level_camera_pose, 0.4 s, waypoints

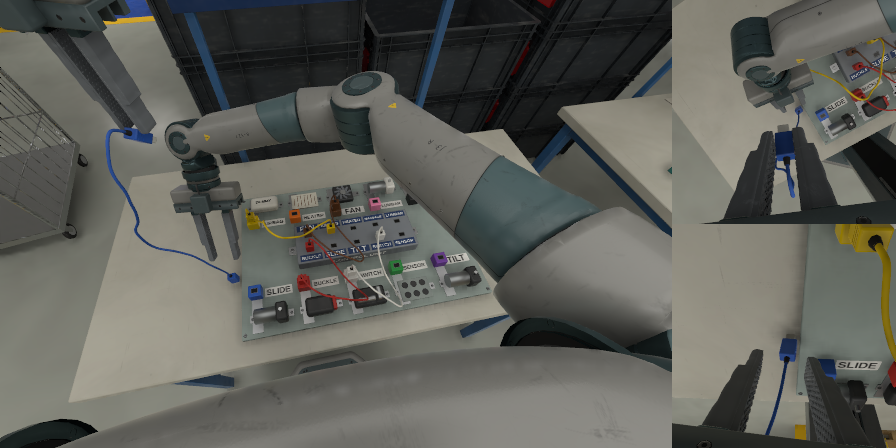R -259 573 283, 6 85 -52, 100 -4 6, 44. L -272 234 316, 0 100 0, 98 0 -20, 19. Base. Head -11 57. Camera 644, 0 84 54, 100 0 0
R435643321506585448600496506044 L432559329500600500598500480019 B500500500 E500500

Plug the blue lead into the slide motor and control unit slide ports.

R438655314510585449599495512044 L432558329500600500598500480000
